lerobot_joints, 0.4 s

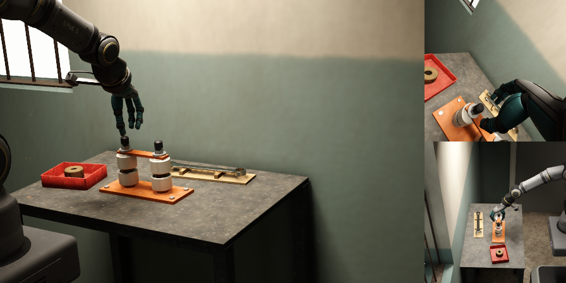R joints 2 6 3 116 13 21 -19, 507 34 945, 1 0 -100, 99 16 1, 40, tips 13 13 105, 20 65 105, 5 65 106. Torso joints 492. Base. Camera -609 -860 1319, 82 50 -28, 51 -86 -6
{"j1.pos": 1.9, "j2.pos": 6.4, "j3.pos": 2.8, "j4.pos": 115.9, "j5.pos": 13.1, "j6.pos": 21.2, "j7.pos": -19.2, "grip.pos": 49, "thumb_x.pos": 12.7, "thumb_y.pos": 13.0, "thumb_z.pos": 104.6, "index_x.pos": 20.0, "index_y.pos": 65.1, "index_z.pos": 105.3, "middle_x.pos": 4.9, "middle_y.pos": 65.4, "middle_z.pos": 105.6, "t1.pos": 492.3, "forward.pos": 0.0, "left.pos": 0.0, "turn_left.pos": 0.0}

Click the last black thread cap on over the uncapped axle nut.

{"j1.pos": 12.7, "j2.pos": 8.4, "j3.pos": 0.8, "j4.pos": 108.7, "j5.pos": 25.4, "j6.pos": 30.1, "j7.pos": -39.5, "grip.pos": 49, "thumb_x.pos": 12.8, "thumb_y.pos": 12.4, "thumb_z.pos": 104.6, "index_x.pos": 19.9, "index_y.pos": 65.0, "index_z.pos": 105.3, "middle_x.pos": 4.9, "middle_y.pos": 65.6, "middle_z.pos": 105.6, "t1.pos": 492.3, "forward.pos": 0.0, "left.pos": 0.0, "turn_left.pos": 0.0}
